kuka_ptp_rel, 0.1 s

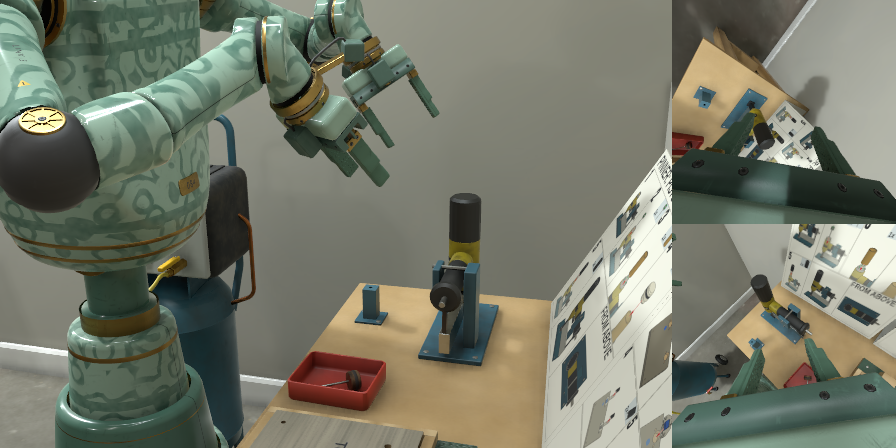R joints 58 44 -62 127 78 -81 -134, 436 -75 1086, 41 50 -76, 78 -62 1, 56. L joints 48 59 -51 137 77 -110 -144, 429 247 1081, 56 0 -83, 74 45 50, 79. Torso joints 428. Base. Camera 701 -1023 1337, -29 91 -31, 96 29 -3

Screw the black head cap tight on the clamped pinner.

END
